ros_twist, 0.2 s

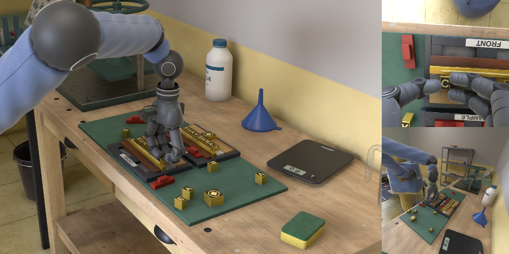R 482 -626 923, -4 2 -100, 51 86 0, 11, tips 0 -18 159, 15 16 160, -15 15 161. Base. Camera -680 -1281 1626, 81 41 -42, 45 -89 1

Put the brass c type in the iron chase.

twist: {linear: {x: 0.000, y: 0.000, z: 0.000}, angular: {x: 0.00, y: 0.00, z: 0.00}}
gripper: {position: 0.013}
thumb: {thumb_x: 0.000, thumb_y: -0.030, thumb_z: 0.010}
index: {index_x: 0.000, index_y: 0.025, index_z: 0.005}
middle: {middle_x: 0.000, middle_y: 0.030, middle_z: 0.010}
cmd_vel: {linear: {x: 0.000, y: 0.000}, angular: {z: 0.00}}
